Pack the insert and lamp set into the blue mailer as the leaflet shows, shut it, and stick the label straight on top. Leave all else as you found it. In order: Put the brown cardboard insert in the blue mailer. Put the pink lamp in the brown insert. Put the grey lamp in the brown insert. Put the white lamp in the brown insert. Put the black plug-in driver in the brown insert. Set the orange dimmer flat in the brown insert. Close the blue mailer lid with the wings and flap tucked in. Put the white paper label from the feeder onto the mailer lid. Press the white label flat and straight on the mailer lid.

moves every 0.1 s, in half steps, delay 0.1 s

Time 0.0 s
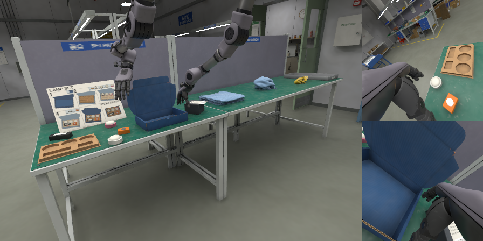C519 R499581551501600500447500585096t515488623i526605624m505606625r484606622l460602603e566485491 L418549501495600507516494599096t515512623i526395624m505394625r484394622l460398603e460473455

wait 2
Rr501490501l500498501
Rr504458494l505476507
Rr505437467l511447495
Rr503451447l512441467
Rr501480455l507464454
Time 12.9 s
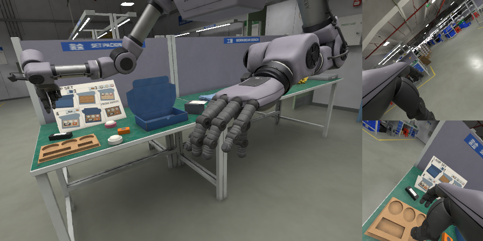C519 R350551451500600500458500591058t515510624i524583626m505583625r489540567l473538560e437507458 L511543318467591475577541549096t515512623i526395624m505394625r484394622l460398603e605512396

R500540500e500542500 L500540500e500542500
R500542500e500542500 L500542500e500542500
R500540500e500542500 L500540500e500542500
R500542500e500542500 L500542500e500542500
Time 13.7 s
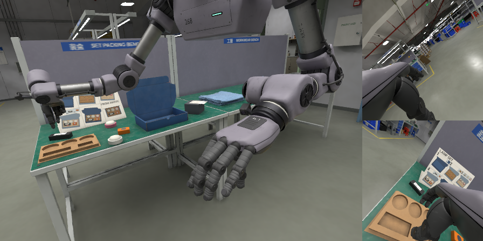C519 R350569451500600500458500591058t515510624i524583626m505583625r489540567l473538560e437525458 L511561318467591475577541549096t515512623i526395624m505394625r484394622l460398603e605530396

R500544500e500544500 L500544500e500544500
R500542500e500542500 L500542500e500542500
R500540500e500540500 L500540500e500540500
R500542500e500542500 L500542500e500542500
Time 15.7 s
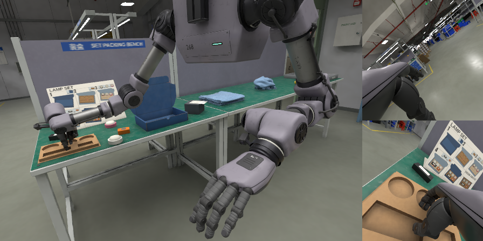C519 R351601461500600500464500593033t515523624i523571625m505571625r489540565l473538559e438544462 L511577318467591475577541549096t515512623i526395624m505394625r484394622l460398603e605548395

Ri500501500m500501500r500500501
Rt500499500i500499500m500499500r500500501l500500501
Rt500504500i500496500m500495500
Ri500495500
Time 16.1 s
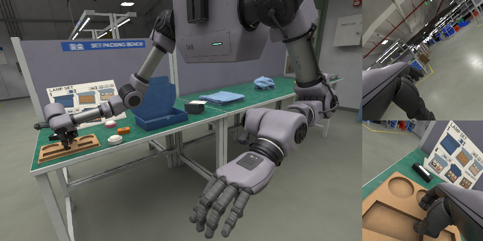C519 R351601461500600500464500593032t515523624i523570625m505570625r489540566l473537559e438544462 L511577318467591475577541549096t515512623i526395624m505394625r484394622l460398603e605548395

Ri500496500m500495500
Rt500504500i500496500m500495500
Ri500496500m500495500
Rt500501500i500496500m500501500
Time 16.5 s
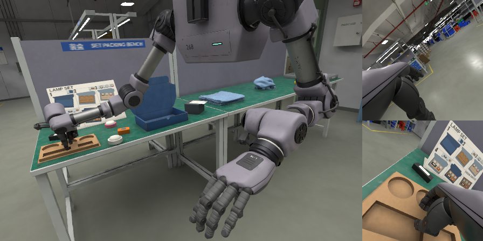C519 R350601461500600500464500593024t515526625i522565625m505566626r489540566l473538560e438544462 L511577318467591475577541549096t515512623i526395624m505394625r484394622l460398603e605548395

Ri500501500m500499500
Rt500507498i500498499m500496498r500500499l500500499
Rt501513497i500495499m500493498r500500497l500500497
Ri500494499
Rm500493498r500500497l500500497
R500496500r500500497l500500498
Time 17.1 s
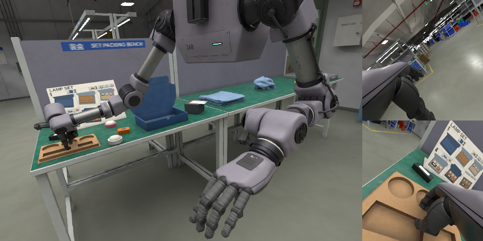C519 R351601461500600500463500593022t515528624i522564625m505565625r489540563l473538557e438544462 L511577318467591475577541549096t515512623i526395624m505394625r484394622l460398603e605548395

R500480500r500500497l500500498
R497462499r500500497l500500498
R493448490497496508500
R493440475492492515500r500501497l500501498
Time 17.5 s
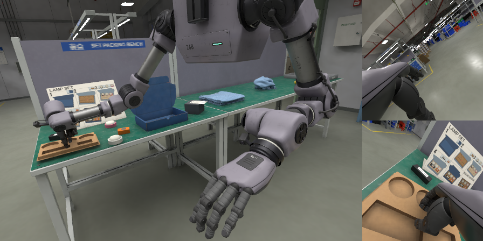C519 R350595461499600500463500593021t515528624i522564625m505564626r489540559l473538554e438545464 L511577318467591475577541549096t515512623i526395624m505394625r484394622l460398603e605548395

R503434454486486522500t501512497i500494498l500501498
R513428439483480526500t501514496i499493498m500493497
R530430433479478525500t501516496m500492497r500501499l500501499
R545434430478478524500t501517495
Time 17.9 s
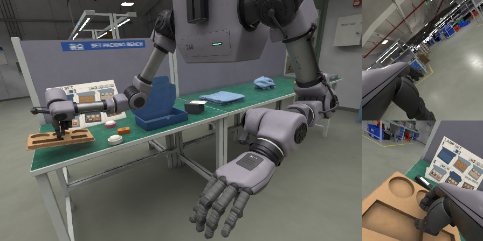C519 R351581450483598488452502588021t515528624i522564625m505564625r488541557l473539552e445549469 L511577318467591475577541549096t515512623i526395624m505394625r484394622l460398603e605548395

R558438435477480522500i499492498r500501499l500501499
R565442441475482518500r500501499l500501499
R572446446475482516500
R570454456477484513500
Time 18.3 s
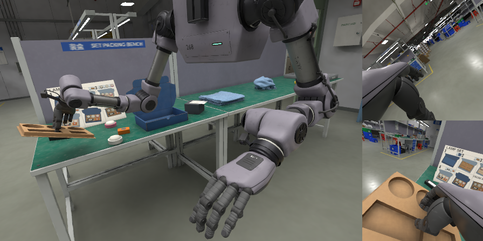C519 R365566434470589467438508578021t515528624i522564625m505565626r488543556l472540551e458555472 L511577318467591475577541549096t515512623i526395624m505394625r484394622l460398603e605548395

R557466467481490507500
R539478475484494503500
R517490485
hold
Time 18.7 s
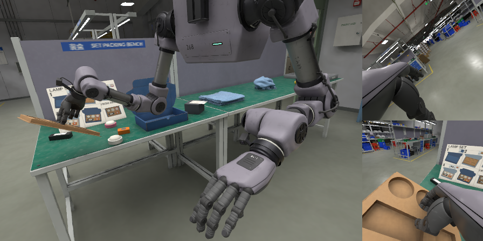C519 R374560428468584456434514574021t515528624i522564625m505565626r488543556l472540551e465557471 L511577318467591475577541549096t515512623i526395624m505394625r484394622l460398603e605548395

hold
hold
B499500499
B492499495
B478497487
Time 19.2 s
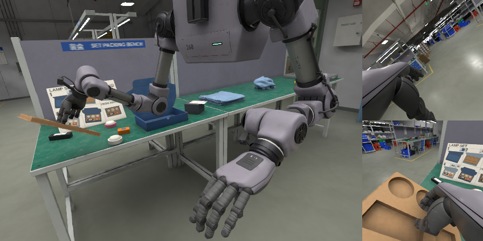C519 R374560429468584456434514574021t515528624i522564625m505565626r488543556l472540551e465557472 L511577318467591475577541548096t515512623i526395624m505394625r484394622l460398603e606548396

B462496479
Rt502516495i499492497m500491496 B449495471
Rt502513497i499493498m500492497 B443494468
Rt502511497i500495498m500494497 B445494468
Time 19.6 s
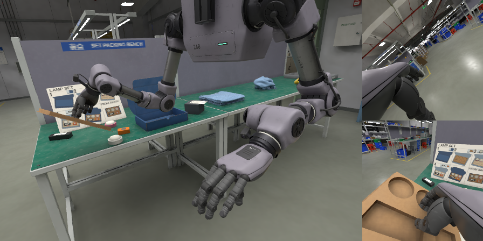C519 R388560456466584458440514579021t515528624i522564625m505564625r488543556l472540551e482557492 L517578335466591478581541542096t515512623i526395624m505394625r484394622l460398603e616548404

Rm500494498 B450494471
B459495476
B474497485
hold
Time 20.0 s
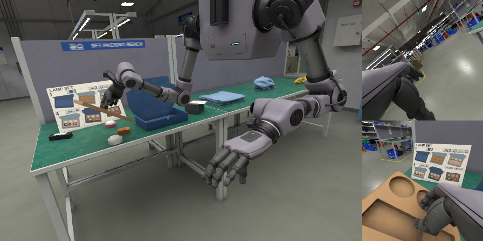C519 R403560480463584461446514583021t516528624i522565625m505564625r488543556l472540551e499557508 L523578350464591481584541536096t515512623i526395624m505394625r484394622l460398603e627548411

hold
Rt501513496i499493498m500493497
R500500500t501514496m500492497
Rt501516496i499492498
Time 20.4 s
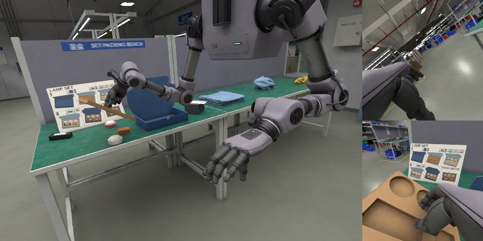C519 R402560479462584461446514583021t516528624i522564625m505564625r488543556l472540551e499557508 L521577349464591481584541536096t515512623i526395624m505394625r484394622l460398603e627548411

hold
hold
hold
hold
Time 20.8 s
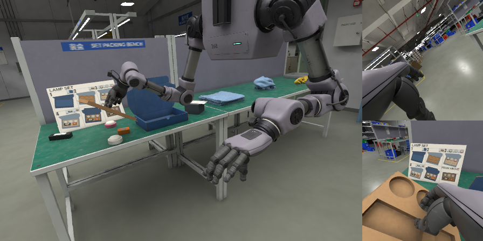C519 R403560479462584461446514583021t516528624i522564625m505564625r488543556l472540551e499557508 L522577349464591481584541536096t515512623i526395624m505394625r484394622l460398603e627548411

R509494515501502502500
R522490534504504503500
R542502551506504499500
R558516559508504494500
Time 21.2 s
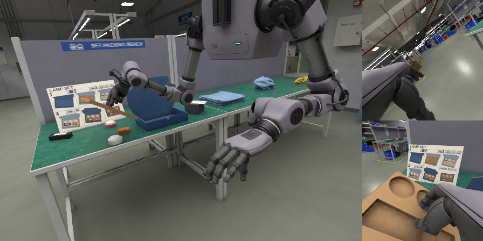C519 R407560485461585464447512584021t516528624i522564625m505564625r488543556l472540551e503557516 L522577349464591481584541536096t515512623i526395624m505394625r484394622l460398603e627548411

R569526563511502490500
R573530561512502488500
R576532559513502485500t501513496i499493498
R575530557513502485500t501515496i499492498
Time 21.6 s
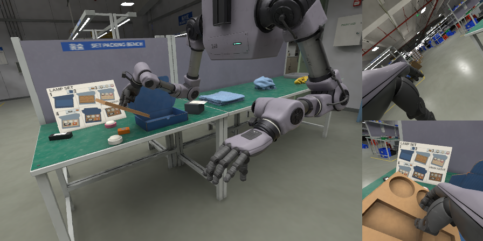C519 R421565497466589471450509586021t516528624i522564625m505564625r488543556l472540551e514553533 L522577349464591481584541536096t515512623i526395624m505394625r484394622l460398603e627548411

R577530557514502482500
R579528556514502482500
R578526554514504482500t501516495
R578524554513504481500
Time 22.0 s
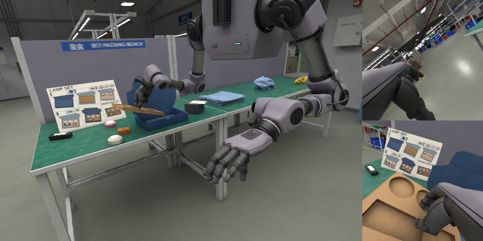C519 R438571509477595480452507587021t515528624i522564625m505564625r488543556l472540551e524546547 L522577349464591481584541536096t515512623i526395624m505394625r484394622l460398603e627548411

R579524556515504480500
R577524557517504479500
R570526556515506480500t501513497i500493498
R562530553515508480500t501515496i499492498
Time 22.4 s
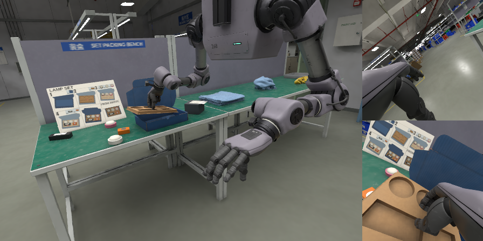C519 R455577521490599491456504590021t515528624i522564625m505564625r488543556l472540551e532535559 L522577349464591481584541536096t515512623i526395624m505394625r484394622l460398603e627548411

R544528546513510485500i499492497
R526526532510510489500t501516495
R510516517t501513496i500493498m500493497
Rt501511497i500495499m500494498
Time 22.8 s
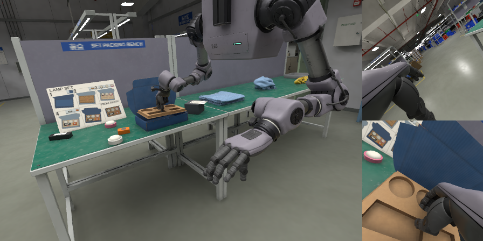C519 R464583530500600500462500592021t515528624i522564625m505564625r488543556l472540551e535532562 L522577349464591481584541536096t515512623i526395624m505394625r484394622l460398603e627548411

R500500500502502499500
R500500500
R500500500500500500500
hold
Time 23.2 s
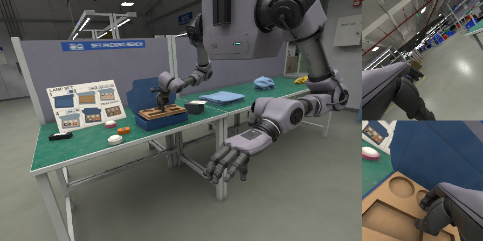C519 R464583530500600500463500593021t515528624i522564625m505565626r488543556l472540551e535532561 L522577349464591481584541536096t515512623i526395624m505394625r484394622l460398603e627548411

hold
R491498513503498507500
R484502527509496514500
R488512526508496512500
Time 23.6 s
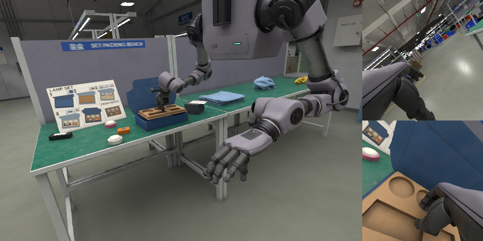C519 R462583533495600503461495592021t515528624i522564625m505565626r488543556l472540551e534529564 L522577349464591481584541536096t515512623i526395624m505394625r484394622l460398603e627548411

R496522511
R506522499
R510518498
R504524500498500496500
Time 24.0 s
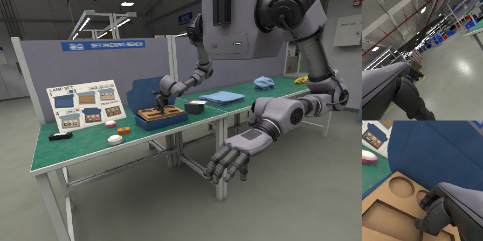C519 R462587534493600504460493592021t515528624i522564625m505565626r488543556l472540551e539531561 L522577349464591481584541536096t515512623i526395624m505394625r484394622l460398603e627548411

R498534501497500493500
R494540501497500493500
R495540503497500493500t501513497i500493498m500493497
R495538503497500493500t501514496m500492497
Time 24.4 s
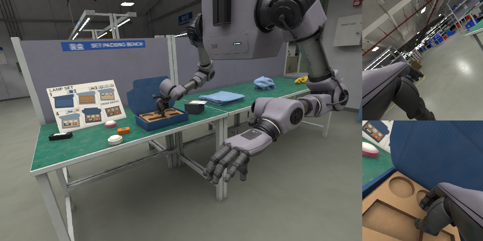C519 R462594535498600502460497592021t515528624i522564625m505565626r488543556l472540551e539534559 L522577349464591481584541536096t515512623i526395624m505394625r484394622l460398603e627548411

R495532503497500493500t501516495i499492497m500491496
R496520500
Rt501513496i500494498m500493497
Rt501511498i500495499m500494498
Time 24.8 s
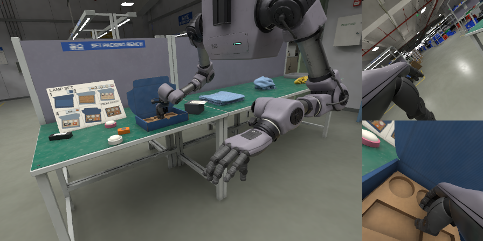C519 R461600535501600500460500592021t515528624i522564625m505564625r488543556l472540551e538536557 L522577349464591481584541536096t515512623i526395624m505394625r484394622l460398603e627548411

hold
Rt501508498i500496499m500496498
Rt500503499i500499499m500498499
Rt500500499i500500499m500500499
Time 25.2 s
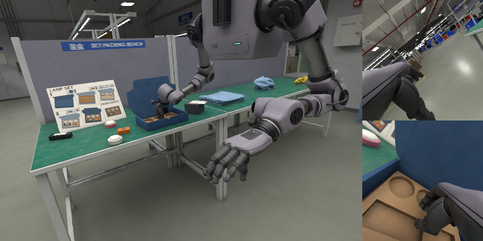C519 R462600535501600500460500592023t515527624i522565625m505565625r488543556l472540551e538536557 L522577349464591481584541536096t515512623i526395624m505394625r484394622l460398603e627548411

Rt500500499i500501500m500501500
Rt500499500m500501500
Ri500501500m500501500
Rt500497500i500503500m500503500
Rt500494500i501507500m500508500r500499503l500499502
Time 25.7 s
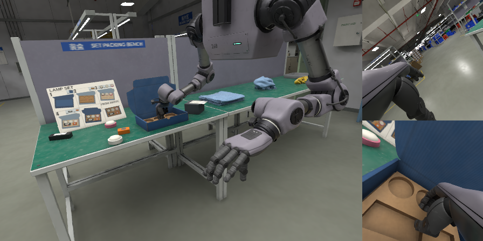C519 R462600535501600500460500592027t515525624i522567625m505567625r488543556l472540551e538536557 L522577349464591481584541536096t515512623i526395624m505394625r484394622l460398603e627548411

Rt500491500i501510501m500510500r500499505l500499504
Rm500508500r500499505l500499504
Ri500505500r500499506l500499505
Ri500502500r500499505l500499504
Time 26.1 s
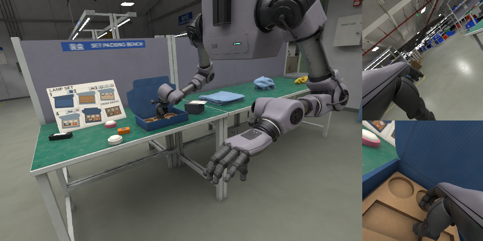C519 R462600535501600500460500592044t515517624i523576625m505577625r488541561l473539555e538536557 L522577349464591481584541536096t515512623i526395624m505394625r484394622l460398603e627548411

Rr500499504l500499504
hold
R500496500
R500482500
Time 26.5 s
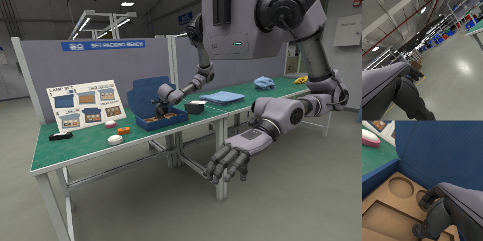C519 R462600535501600500460500592046t515516624i523577625m505577625r489540566l473538559e538536557 L522577349464591481584541536096t515512623i526395624m505394625r484394622l460398603e627548411

R500464500
R498444501
R494434496
R475442474494496505500
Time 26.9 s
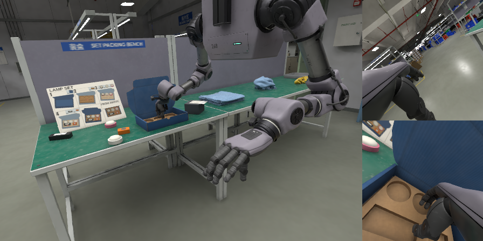C519 R461591535501600500460500592046t515516624i523577625m505577625r489540566l473538559e531528566 L522577349464591481584541536096t515512623i526395624m505394625r484394622l460398603e627548411

R453454451486492513500
R437460437483490517500
R430458436484488518500
R425458438486484518500
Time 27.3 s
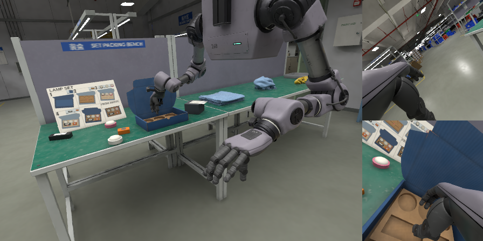C519 R451581524492599491455504589046t515516624i523577625m505577625r489540566l473538559e523531564 L522577349464591481584541536096t515512623i526395624m505394625r484394622l460398603e627548411

R420458442489480518500
R416464449496478515500
R411470456501474513500
R403478463508470512500
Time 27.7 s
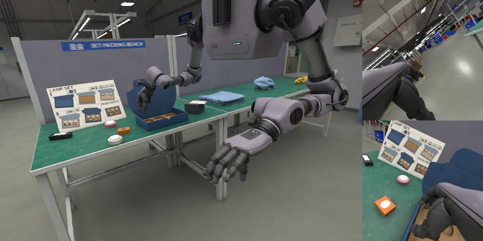C519 R433572513483597484442503581046t515516624i523577625m505577625r489540566l473538559e514540554 L522577349464591481584541536096t515512623i526395624m505394625r484394622l460398603e627548411

R396486476515468508500
R394500490525466502500
R393514502531466496500
R397526515536468492500
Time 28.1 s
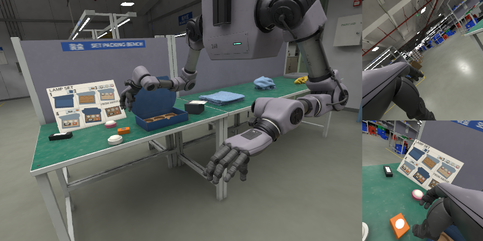C519 R411570509484598493424492564046t515516624i523577625m505577625r489540566l473538559e501546542 L522577349464591480584541536096t515512623i526395624m505394625r484394622l460398603e627548411

R401534529541468488500
R408540543543472482500
R415542553543474478500
R427538561539480475500
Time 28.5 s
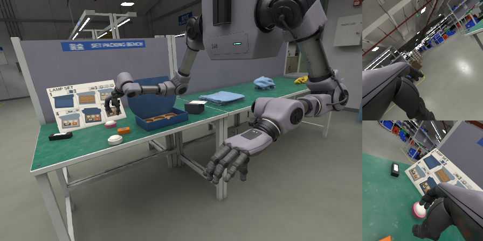C519 R391578517494598518411487543046t515516624i523577625m505577625r489540566l473538560e488547530 L522577349464591481584541536096t515512623i526395624m505394625r484394622l460398603e627548411

R440532566534486478500
R455524559526492481500
R471514547518496487500
R486508526510498493500
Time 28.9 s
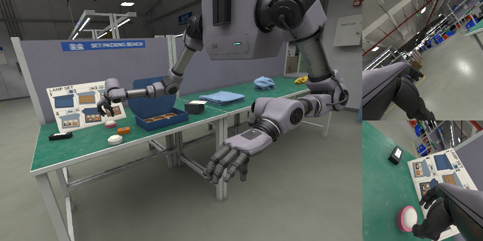C519 R379583530507592538406494532046t515516624i523577625m505577625r489540566l473538560e478544524 L522577349464591481584541536096t515512623i526395624m505394625r484394622l460398603e627548411

hold
hold
R503502501
hold
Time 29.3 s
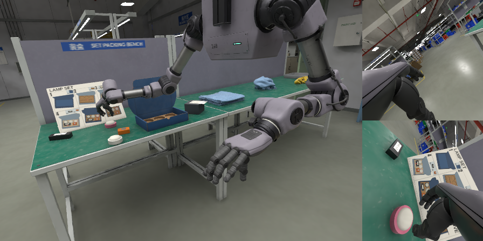C519 R379584532509591541405495531046t515516624i523577625m505577625r489540566l473538560e477543524 L522577349464591481584541536096t515512623i526395624m505394625r484394622l460398603e627548411

hold
Ri500501500m500499500
Rt500494501i501508501m500491497
Rt500484502i501516502m500475480
Rt500478500i502522500m500469460
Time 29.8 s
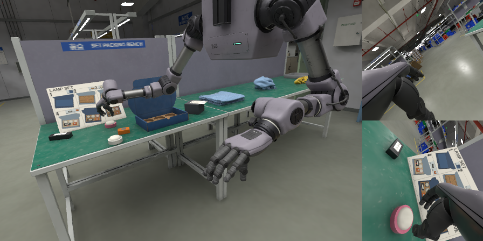C519 R379584532509591541405495532052t515508626i524587627m505564618r489540566l473538560e477543524 L522577349464591481584541536096t515512623i526395624m505394625r484394622l460398603e627548411

Rt501479498i502518498m500480461
Rt500488497m500492476
Rm500499489
Rm500499494
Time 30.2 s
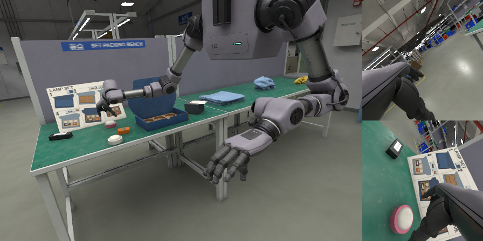C519 R379584532509591541405495532069t515489623i526604625m505544579r489540566l473538560e477543524 L522577349464591481584541536096t515512623i526395624m505394625r484394622l460398603e627548411

Rm500500496
hold
hold
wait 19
R501518502t500507502i499495501
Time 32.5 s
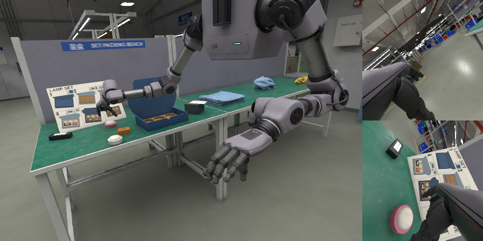C519 R379584532509591541405495532071t515488623i526605625m505543574r489540566l473538560e477543524 L522577349464591481584541536096t515512623i526395624m505394625r484394622l460398603e627548411

R501540506i499493501
R503552507t500506502i500496501
R503552507t500510502i499493502m500500498r500500499l500500499
R501548506t500501500i500499500m500501500r500500501l500499500
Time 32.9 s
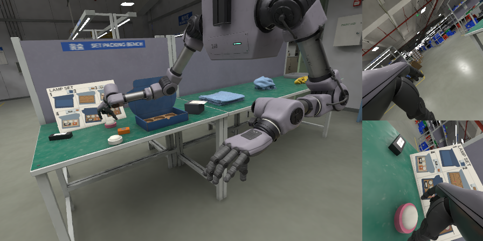C519 R379592533509591541405495532061t515495625i525599626m505543574r489540566l473538559e478545522 L522577349464591481584541536096t515512623i526395624m505394625r484394622l460398603e627548411

R500538504t500504501i500494501m500500499r500500499l500500499
R501520502t500508501i499490501m500500497r500500497l500500498
R501508502t501515501i499485501
Rm500500497r500500497l500500497
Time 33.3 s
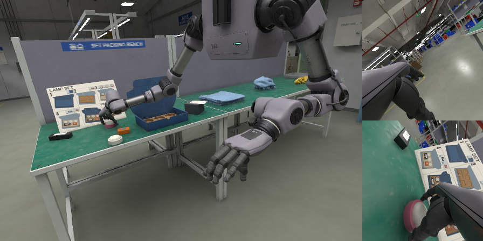C519 R379598534509591541405495532045t515505627i524587628m505544571r489540563l473537557e478545520 L522577349464591481584541536096t515512623i526395624m505394625r484394622l460398603e627548411

Ri499491500m500500497r500500497
Rt500507500i500493500m500500497l500500498
Rm500500497r500500497l500500498
Rm500500497l500501498
Rm500500497r500501497l500501498
R500496500t501507500m500500497l500501498
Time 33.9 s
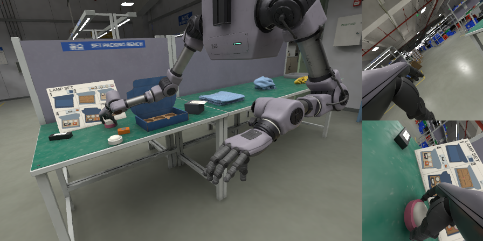C519 R379599534509591541405495532045t515505626i524587627m505544566r489540559l473538554e478545520 L522577349464591481584541536096t515512623i526395624m505394625r484394622l460398603e627548411

R500480500m500501498l500501498
R500460500m500501498r500501499
R501442497504496505500i500492499l500501499
R507436488508490507500r500501499l500501499
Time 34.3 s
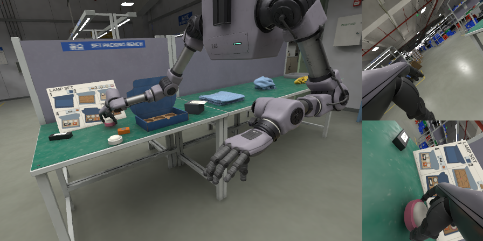C519 R379593534508591541405494531045t515505626i524587627m505545563r488542556l472539551e479545523 L522577349464591481584541536096t515512623i526395624m505394625r484394622l460398603e627548411

R537440470510480511500t501508500r500501499
R567452453511474510500t501510500i500491500
R589464450510476507500t501511499i500490499
R597470452506478504500
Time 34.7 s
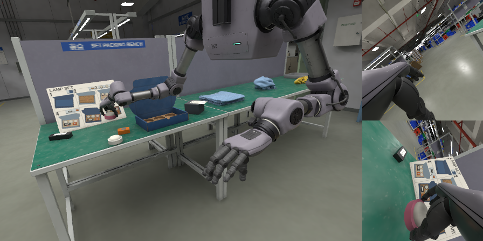C519 R388581527495587549402485516045t515505626i524587627m505545562r488543555l472540551e492548532 L522577349464591481584541536096t515512623i526395624m505394625r484394622l460398603e627548411

R600470458504480503500t501511499i499489499
R601474466503482501500t501514499i499487499
R602472472500484500500
R604466476499486498500
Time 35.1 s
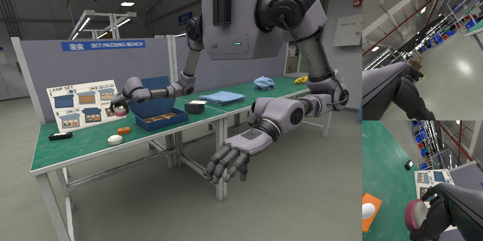C519 R409575518485585550402482501045t515506625i524586626m505545562r488543555l472540551e510549540 L522577349464591481584541536096t515512623i526395624m505394625r484394622l460398603e627548411

R602462483499488498500i499486499
R602458487499490498500
R597458494498492496500
R589458501498494496500
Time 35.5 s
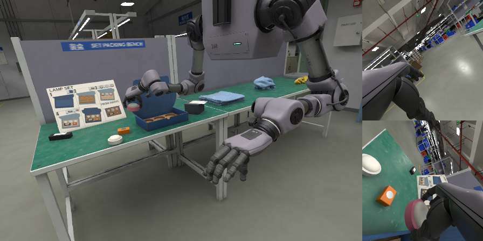C519 R430566515481586548402482492045t514506624i524586626m505545562r488543555l472540551e525546546 L522577349464591481584541536096t515512623i526395624m505394625r484394622l460398603e627548411

R569464505
R548472508502500499500
R525486506
hold
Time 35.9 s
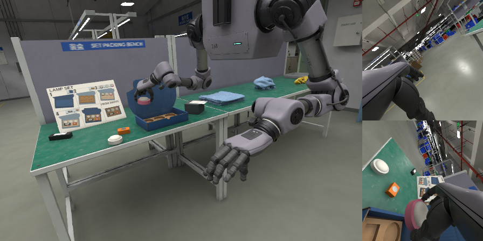C519 R443559516480586547402483490045t514506624i524586626m505545562r488543555l472540551e533543550 L522577349464591481584541536096t515512623i526395624m505394625r484394622l460398603e627548411

hold
hold
hold
hold
